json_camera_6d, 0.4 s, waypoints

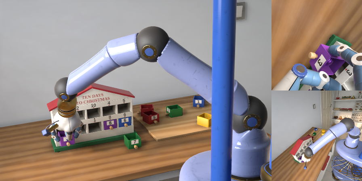R -239 173 1424, -10 71 70, -32 -69 65, 49, tips 0 29 102, 31 15 148, -31 15 148. Base. Camera 683, -5 -95 -32
{"arm": {"position": [-0.239, 0.173, 1.424], "rotation": [-0.943, 0.158, -0.294, -0.318, -0.690, 0.650], "gripper": 0.049, "thumb": [0.000, 0.029, 0.102], "index": [0.031, 0.015, 0.148], "middle": [-0.031, 0.015, 0.148]}, "base": [0.000, 0.000, 0.000]}

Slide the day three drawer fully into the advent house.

{"arm": {"position": [-0.242, 0.170, 1.431], "rotation": [-0.942, 0.155, -0.297, -0.318, -0.693, 0.647], "gripper": 0.034, "thumb": [0.000, 0.029, 0.102], "index": [0.021, 0.013, 0.147], "middle": [-0.021, 0.013, 0.147]}, "base": [0.000, 0.000, 0.000]}
